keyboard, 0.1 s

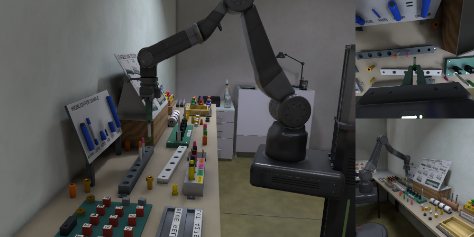R -109 259 1115, -1 100 0, 12 1 99, 9. Base. Camera 437, 0 23 97, 100 0 0

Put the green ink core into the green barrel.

> d14 r4 s19 x3
